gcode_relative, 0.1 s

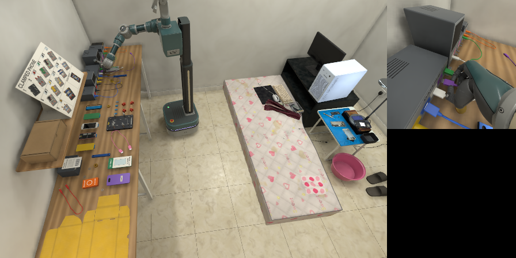R 687 -186 26, 45 -7 -89, -9 -100 3, 4, tips 17 33 107, 18 59 109, 7 45 63, -10 43 55, -22 42 50. Base. Camera 262 1647 1305, -15 -58 -80, -97 26 -1

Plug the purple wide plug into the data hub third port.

G91 G1 X0.9 Y0.0 Z0.8 A-0.2 B0.4 C-0.9 S0.0
M100 (thumb) 0.7 1.8 -0.6
M100 (index) 1.4 -1.3 -1.4
